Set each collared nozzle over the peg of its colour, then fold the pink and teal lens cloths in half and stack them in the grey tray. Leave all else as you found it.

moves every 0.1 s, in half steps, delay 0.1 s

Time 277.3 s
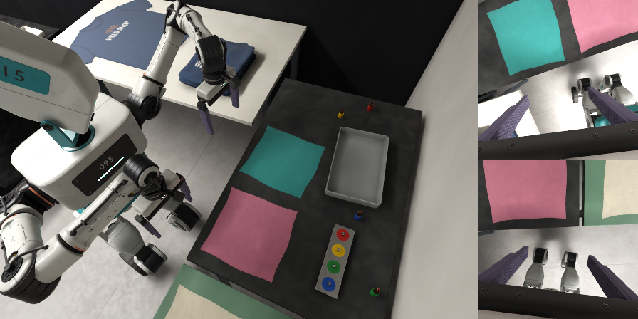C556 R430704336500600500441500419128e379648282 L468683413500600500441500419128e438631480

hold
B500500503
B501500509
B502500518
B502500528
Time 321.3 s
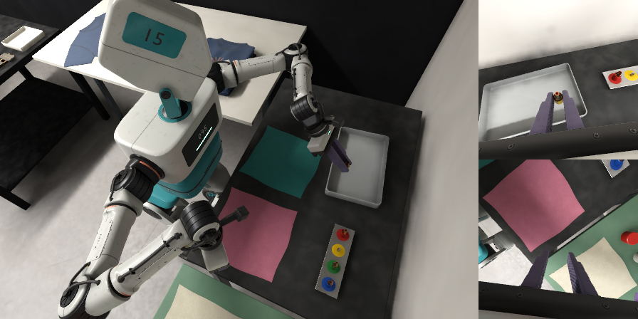C556 R467698303500600500533500406040e405659272 L567711368556577468451500413019e534672466

L477500393498506499500e503486402
L477500393498506499500
L479498394498508499500
L480496393498508499500
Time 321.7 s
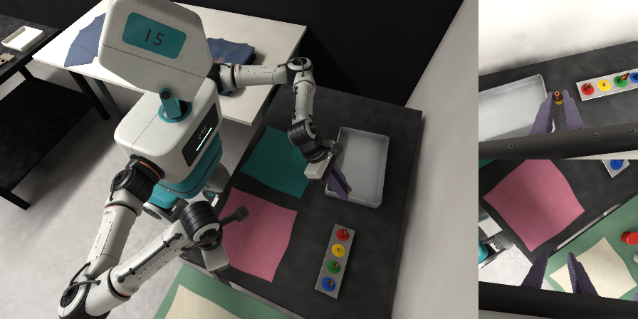C556 R467698303500600500533500406040e405659272 L562711344554577466447500415019e533670444

L478498392498506499500
L477502393498506499500
L479508399498506499500e463496413
L485526419498506499500
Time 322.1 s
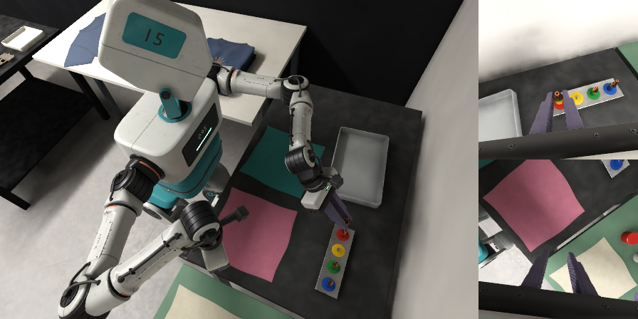C556 R467698303500600500533500406040e405659272 L557712321553577464444500417019e526670422

L491542445
L496552472
L499552490
L501532498
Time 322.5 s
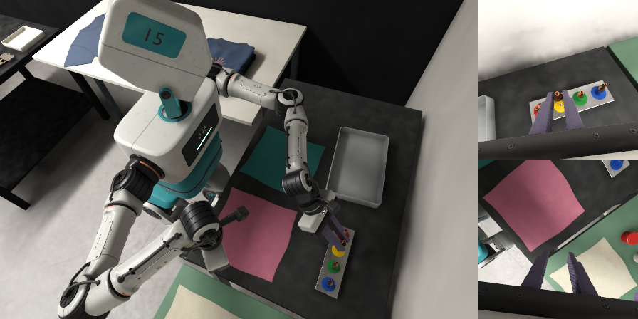C556 R467698303500600500533500406040e405659272 L556722315553577463443500418019e523675415

L502510501500502500500
hold
hold
L500500500
L500504500
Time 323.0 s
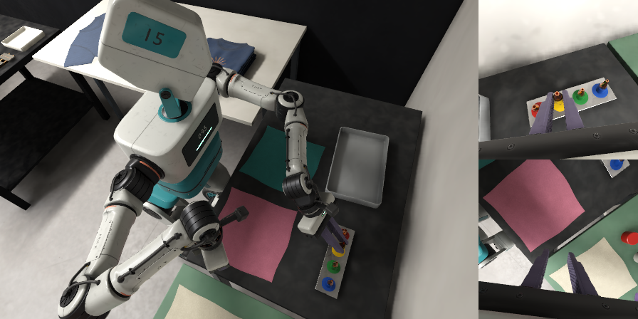C556 R467698303500600500533500406040e405659272 L556724315552577462442500418019e523676416

L500508500
L500512500
L500512500
L500510500
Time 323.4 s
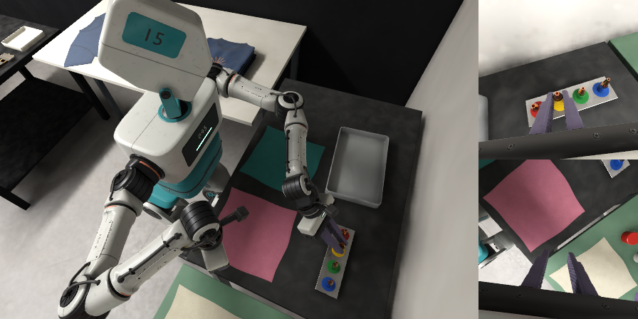C556 R467698303500600500533500406040e405659272 L556726315552577463442500418019e523677416

L500510500
L500512500
L500512500
L500510500
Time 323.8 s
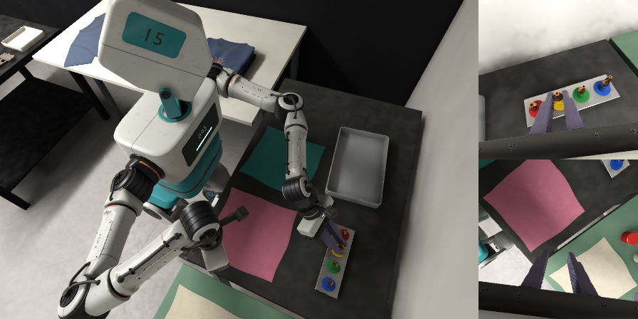C556 R467698303500600500533500406040e405659272 L556728315552577463442500418019e523679416

L500510500
L500512500
L500510500
L500506500
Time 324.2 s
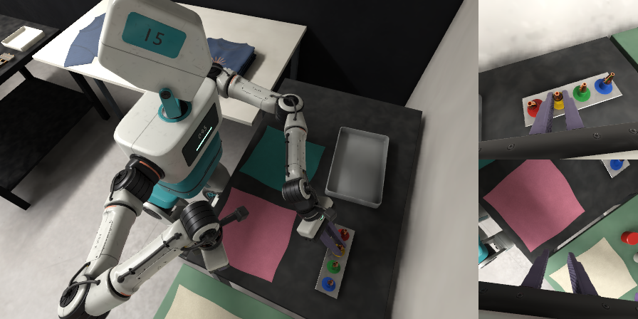C556 R467698303500600500533500406040e405659272 L556731315552576463442500418019e523680416

hold
hold
R500500500500500500530 L500504500502498501521
hold
hold
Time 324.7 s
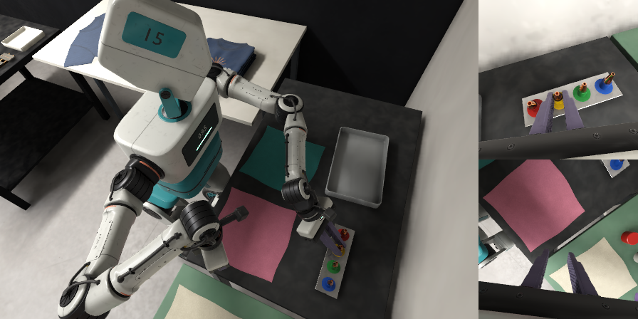C556 R467698303500600500533500406040e405659272 L556731315553576463443500418019e523680415

hold
hold
hold
R502504501500496500500 L496488502
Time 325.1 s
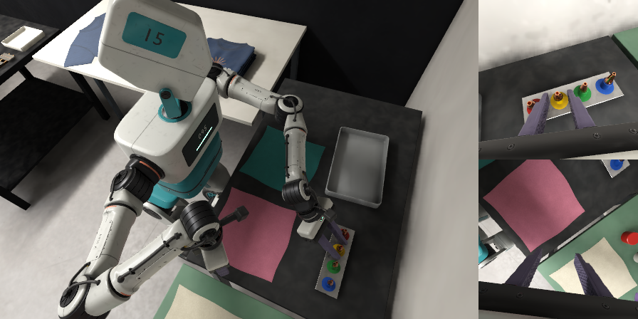C556 R467698303500600500533500406070e405659272 L556731315553577463443500418040e523680415

R508516507500484500500 L490458506e505472508
R511528513500472500500 L481434512500502500500e508460514
R512534514500466500500 L471428522502504501500e510460515
R514536515500464500500 L463440527506510501500e510464522
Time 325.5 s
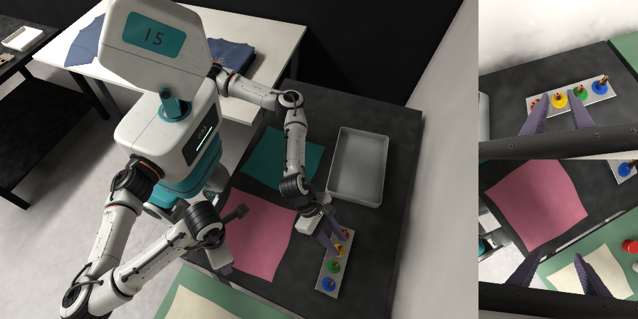C556 R469703304500600500547500412070e407660272 L553721318552577463442500419040e524673418

R515536518500464500500 L462464524511520504500
R515538518500462500500 L462488524518528506500
R516536516500462500500 L460498525519532504500
R514538515500462500500 L456504527518532506500
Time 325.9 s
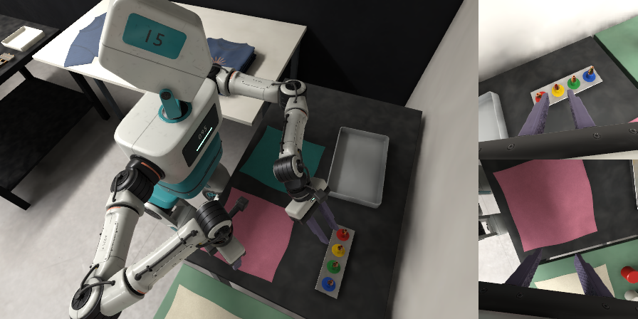C556 R472711308500600500571500429070e411663271 L544714323544582462429506430040e527669423

R514538515501462498500 L457508530518530506500
R514534515503466499500e513502501 L455510529518532506500
R512530514500470500500e514504499 L454508531518532506500
R510522511500478500500e512504500 L454508531518530506500
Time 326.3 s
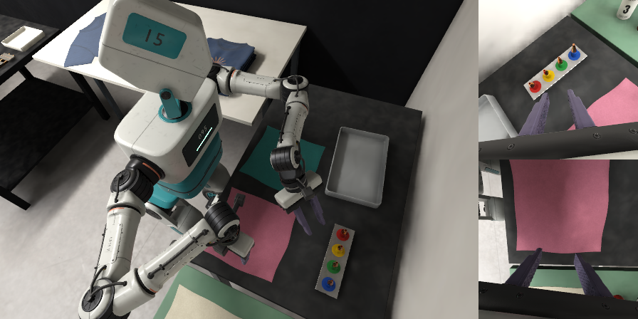C556 R476720312499600500589501454070e414665271 L532716331530589464412511454040e529669427

R504512505500490500500 L456510532519530504500
L456508532519532504500
R500498500501500498500 L456506532518532506500
L456508532518530506500
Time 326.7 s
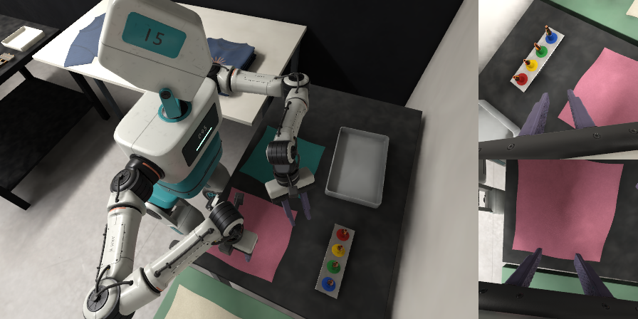C556 R476721313500600500591500458070e415665271 L522717338519594471403513478040e529669429

L454508533518530506500
L454508533518530506500
L456508532518530506500
L456506532519532504500
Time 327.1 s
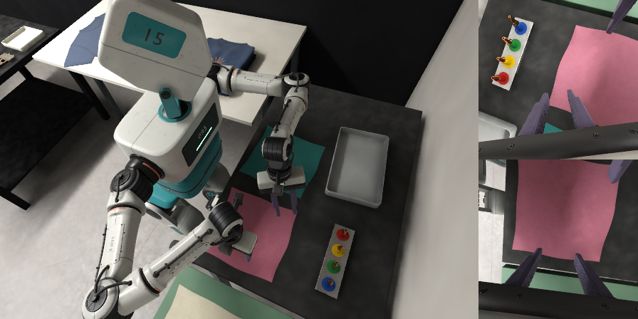C556 R476721313500600501591500458070e414665271 L514719344510597479401511500040e529669428

L454506533519532504500e494490490
L456506534518530506500
L458506535518530506500
L460506532518530506500
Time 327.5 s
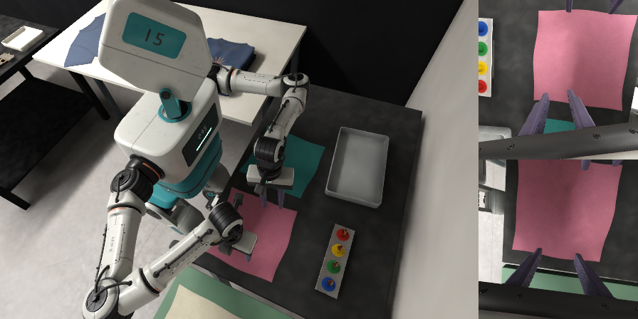C556 R476721313500600501591500458070e414665271 L504720352503600491403505525040e528668427

L464506525516526505500
L474504520511518502500
L488502512506508501500
hold
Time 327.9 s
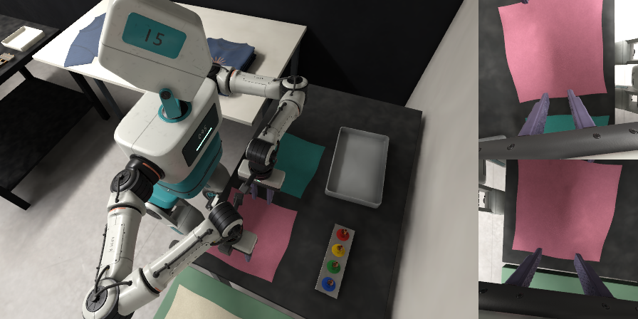C556 R476721313500600501591500458070e415665271 L497721357500600500409500542040e527668424

hold
R498528496 L498528499498498499530
R497552493498498499500 L496552500
R497554493 L497554501
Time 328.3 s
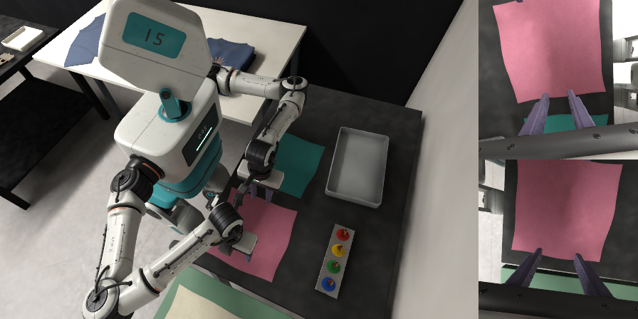C556 R476725312500600500591500458070e414668271 L497726357500600500409500541040e528672424

R498546496500498500500 L499546502
R497540498 L499538502
R498532499 L500532500
R500518500 L500518500
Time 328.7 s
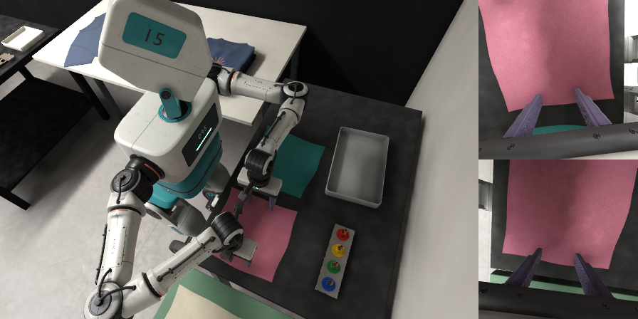C556 R475735311500600500591500460070e413671270 L496735357500600500409500541070e528677425

L500506500
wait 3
R500502500 L500504500
R500506500 L500506500
L500508500
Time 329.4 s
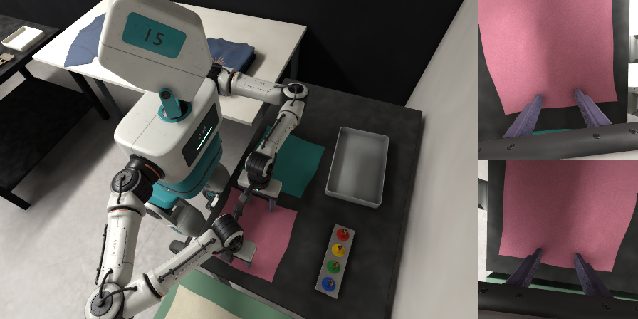C556 R475737311500600500591500459070e413672270 L496737358500600500409500541070e528677425

R500506500
R500508500
L500510500
hold
hold
R500508500500500500493 L500510500499500502493
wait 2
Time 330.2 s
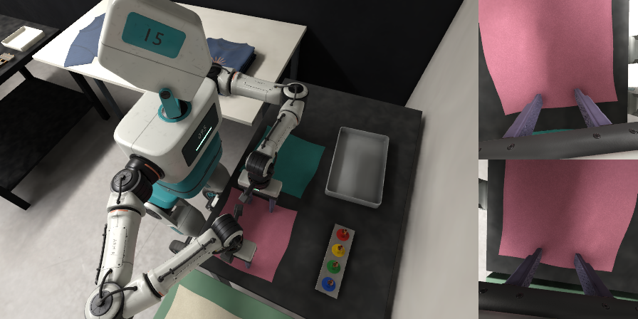C556 R475737311500600500591500459070e413672270 L496737358500600499409500541065e528677426

R500508500500500500504 L500510500500500500493
R501508498500500500504
L500510500500500500493
hold
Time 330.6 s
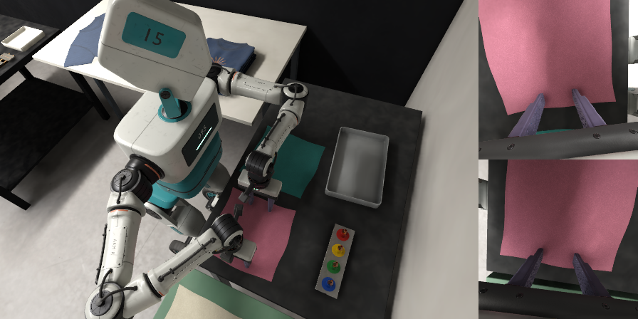C556 R475737311500600500591500460065e413672270 L496737358500600499409500541055e528677426

L500510500500500500493
R501508498500500500504
R501508498500500500504 L501510498500500500493
R501508498500500500504
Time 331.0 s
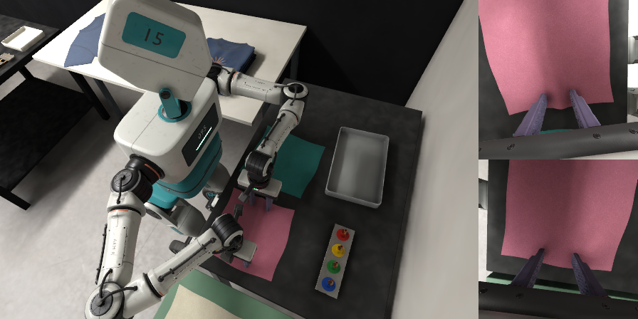C556 R475737311500600500591500460056e413672270 L496737358500600499409500541045e528677425

R501508498500500500504 L503510499500500500493
hold
R501508498500500500504 L500510500500500500493
hold
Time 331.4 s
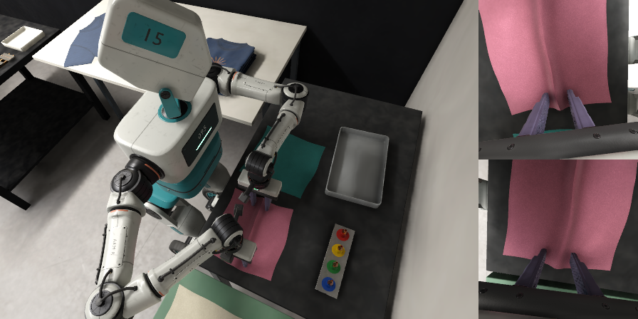C556 R475737311500600500592500460047e413672270 L496737358500600499409500541034e528677425

R501508498500500500504 L500510500500500500493
hold
R501508498500502500504 L503510499500500500493
hold
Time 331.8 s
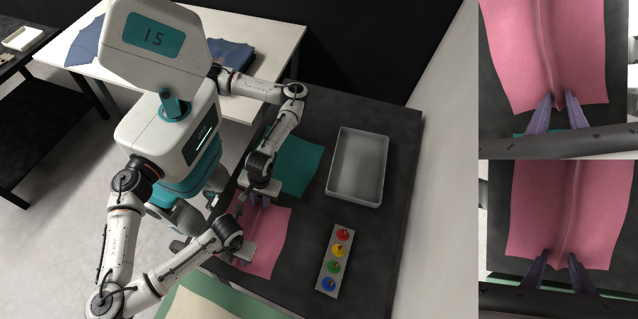C556 R475737311500600500591500459038e413672270 L496737358500600499409500541024e528677425

R500508500500500500504 L503510499500500500493
hold
R501508498500500500504 L502510501500500500493
hold
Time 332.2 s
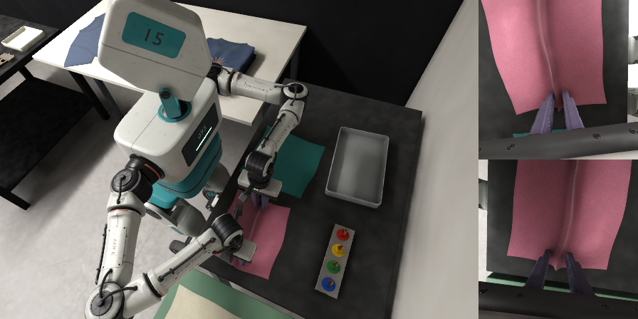C556 R475737312500600500591500459029e413672270 L496737358500600499409500541013e528677426

R501508498500500500504 L500510500502500501495
hold
R501508498500500500504 L501510498500500500497
hold
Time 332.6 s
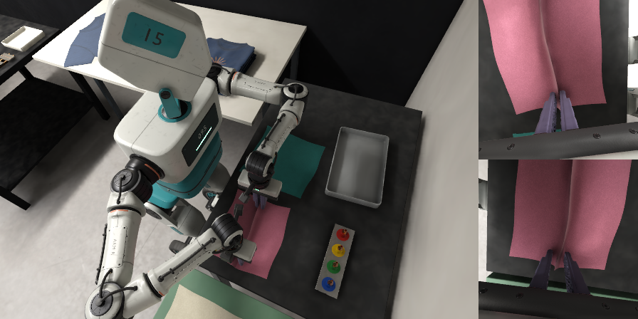C556 R475737311500600500591500459020e413672270 L496737357500600499409500540004e528677425

R501508498500500500504 L499510502500500500497
hold
R501508498500500500504
L499510502502500501504
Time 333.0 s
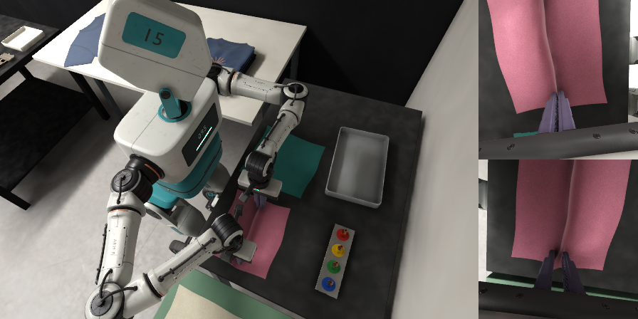C556 R475737311500600500591500459012e413672270 L496737357500600499408501540003e528677425

R501508498500500500504
hold
R500508500502500501504
hold
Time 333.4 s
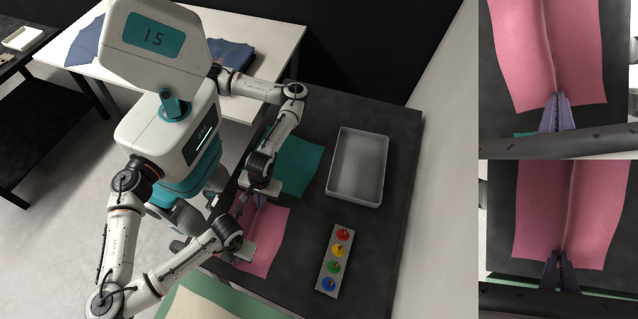C556 R476737311500600500591500459003e413672270 L496737357500600499408500540003e528677425

R498508499500500500504
hold
hold
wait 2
R500482500501500503500 L499484502
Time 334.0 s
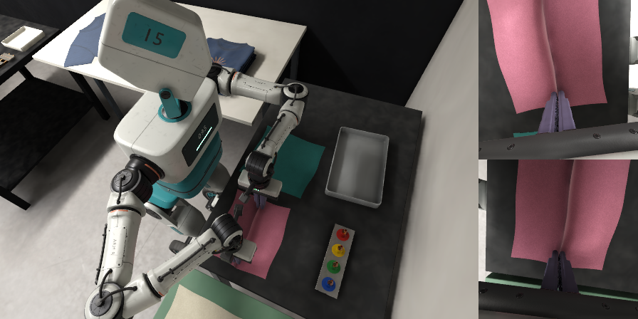C556 R476737311501600500591499459003e412672270 L496737357500600499408500540003e528677425

R500454500 L499456502
R500434500 L500434500500502500500
R500428500 L498428499e494452494
R501428498 L500428500e492436498
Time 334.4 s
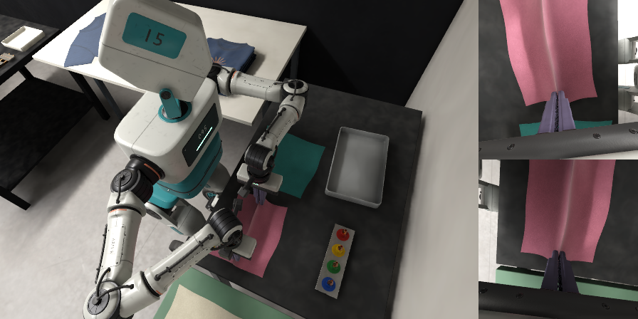C556 R476724311500600500591500459003e413668271 L496724357500600499409500541003e528670425

R500428500 L500428500e489434498
R500428500 L500428500e488442500
R500430500 L500428500502500501500e485438502
R500436500 L500436500e483444501
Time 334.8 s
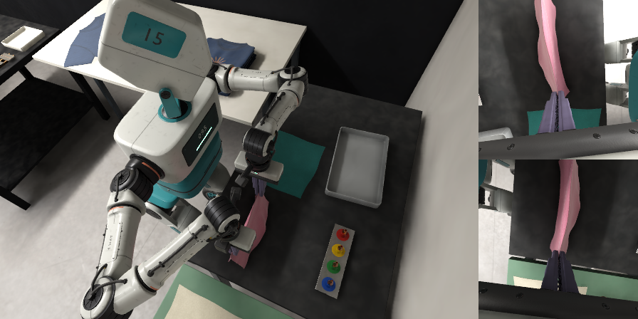C556 R476706311500600500591500459003e415661272 L496706357499600500409499541003e525656425

R500446500 L500448500e485454502
R502470501 L500470500
hold
hold
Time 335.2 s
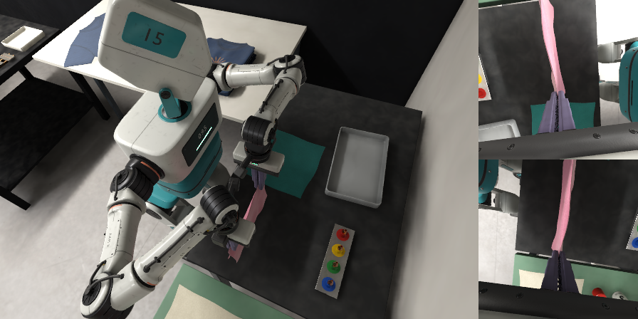C556 R476700311499600500591500459003e417658273 L496700357499600500409499541003e523649426

hold
hold
hold
B500500501
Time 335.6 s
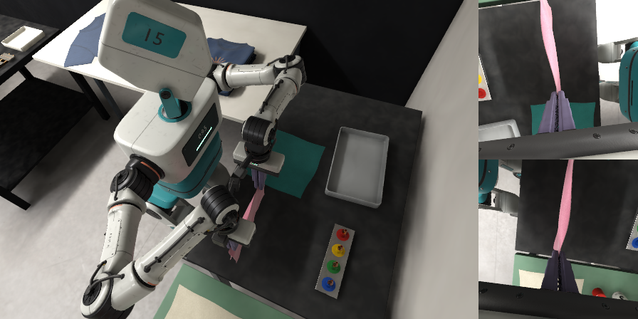C556 R476700311500600500591500459003e417658273 L496700357499600500409499541003e523649426

B499500510
B496500527
B494500544
L501498503 B493500555
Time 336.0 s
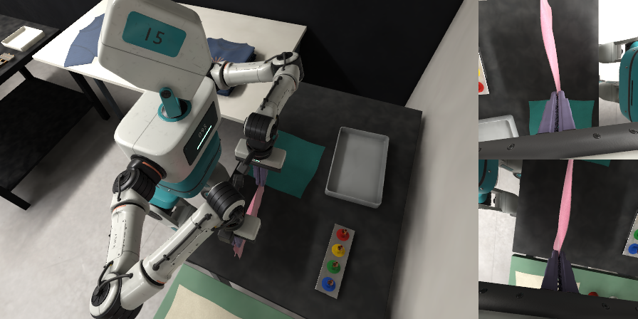C556 R482700317500600500594500467003e426658274 L498700364499600500406499534003e520650434

R502500501 B492499560
L502500501 B492499558
B493500549
B496500535
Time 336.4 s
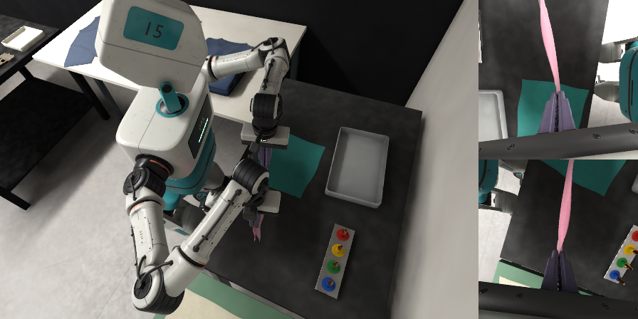C556 R494700330499600500599501483003e446658278 L502700380499600500401499517003e511650452

B498500517
R499500497 L499502497
hold
hold
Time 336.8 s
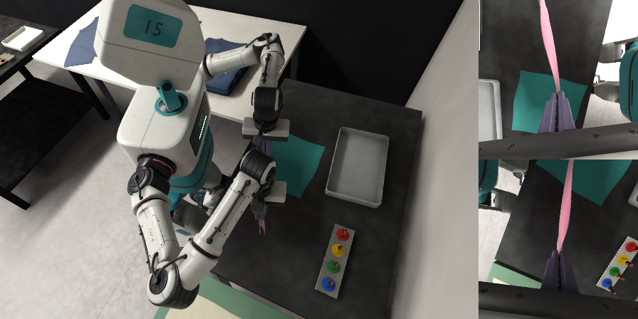C556 R495700332500600500599500486003e449658279 L502701382499600500401499514003e509650455

R500500500
hold
hold
hold
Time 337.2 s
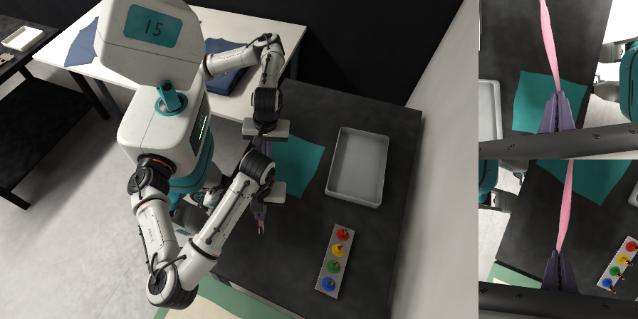C556 R495700332500600500599500486003e449658279 L502701382499600500401499514003e509650455

hold
hold
hold
hold
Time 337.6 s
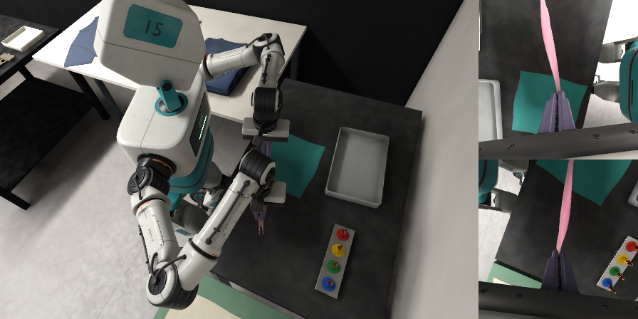C556 R495700332500600500599500486003e449658279 L502701382499600500401499514003e509650455

R520500521499504495500 L525500520499504495500
R541500545497506489500 L553498543497506489500
R554498562497508486500 L570498558497508486500
R561498566496510484500 L575498561496510484500
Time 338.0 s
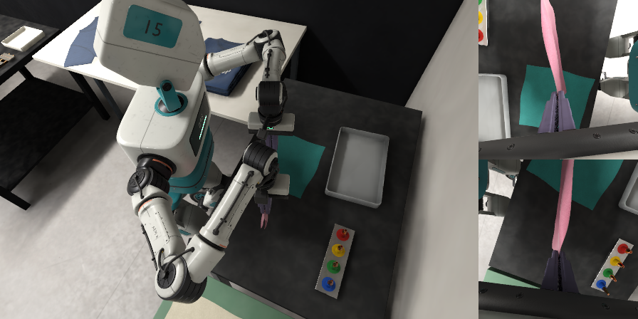C556 R505700343507600497598492481003e457656284 L514700392508600497402508519003e510651464

R561500566497510482500 L577498562497510482500
R562500567498510480500e549476548 L578498565497508482500e495506571
R562498565497510482500 L579498563497508482500e492506568
R564496561497510482500 L581496560497510482500e492512565
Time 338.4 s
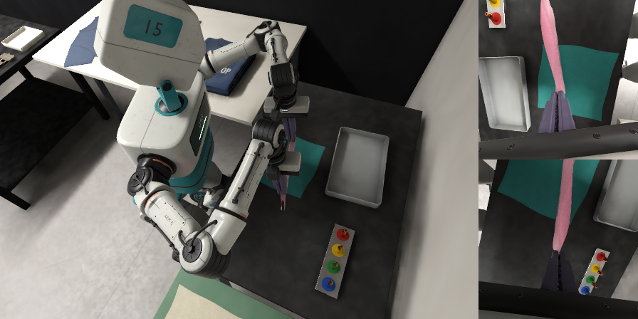C556 R518700357520598493594479474003e469651296 L532700406521598493406522526003e509653481

R569498555495510481500 L585498553497510482500e491516558
R575498547496508479500 L590498544495510481500e490514548
R582500535496506479500 L593498532495506481500
R591500524496502479500 L594498521493502480500
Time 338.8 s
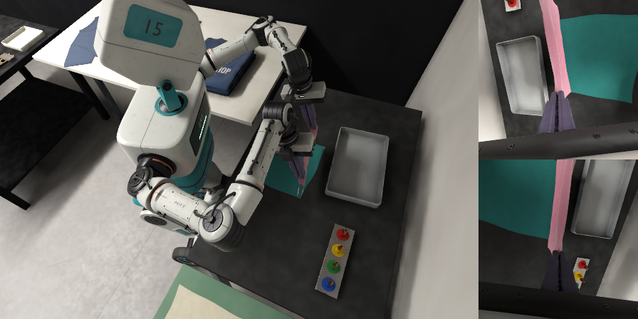C556 R536699367533593488588464470003e478648308 L552699415533594488411535530003e508656491

R596500511493500480500 L599500510494500478500
R598500500493500480500 L599500501494500478500
R597500493494500478500e515504525 L598500491493500480500
R599500487494500478500e513504524 L599500487493500480500
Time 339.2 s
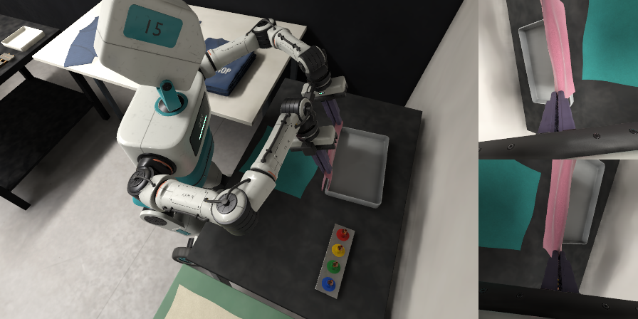C556 R557700367547587484582450471003e483649316 L574699415547587484418549529003e509660490

R599498487493498480500 L597498486492500479500
R599500487493498480500 L596500487492500479500e510514480
R600500485493500480500 L597498486493500480500e509512473
R598500484493500480500 L597498486493500480500e511514467
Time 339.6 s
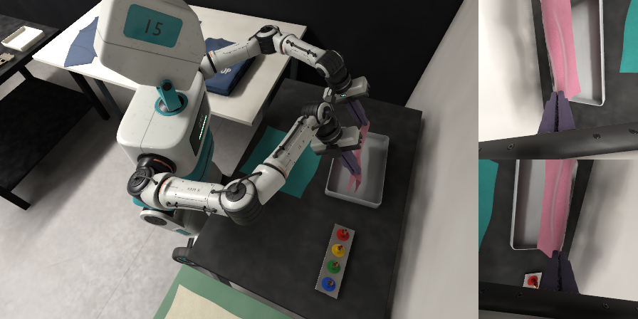C556 R579699365558579480574438474003e487652323 L596699412558579480426562526003e511663485

R597500486492500479500 L597498486492500479500e509514466
R596498487493500480500 L594498486492500479500
R587498487495500481500 L584498487492500482500
R570500488496498484500 L570498488495500485500
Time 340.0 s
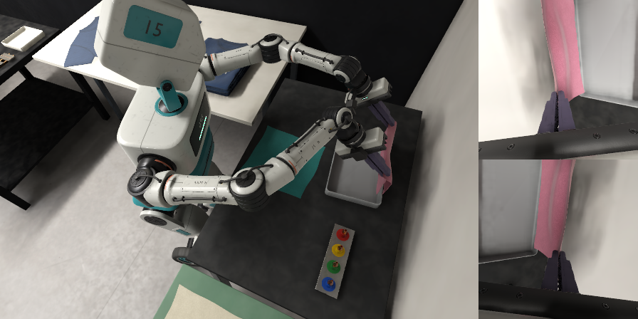C556 R597699363567570477566429476003e492658334 L614699410567570477434571523003e513666476

R540498491494498490500 L540498491496498491500
R513498494498500496500
hold
R499500497
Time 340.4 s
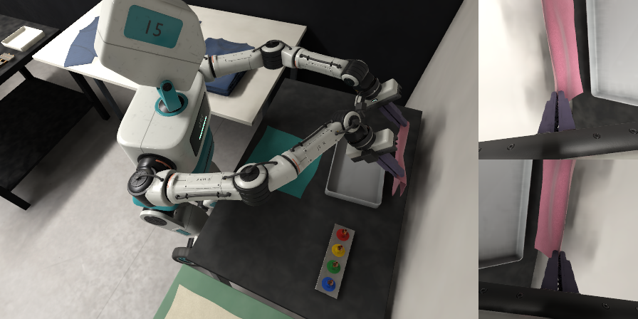C556 R602699362570567476563426478003e493659336 L619699410570567476437574522003e514668472

hold
hold
hold
L499498497
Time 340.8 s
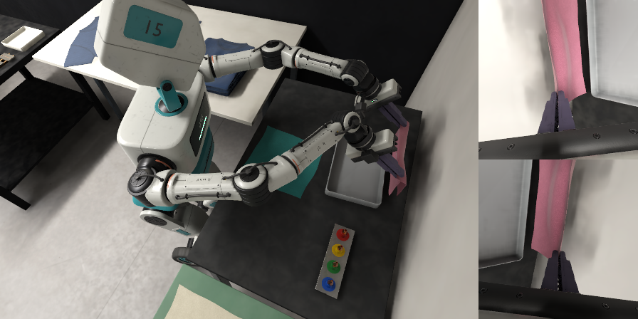C556 R602699362570567476563426478003e493659336 L619699409570567476437574522003e514668472

hold
L501500498
hold
hold
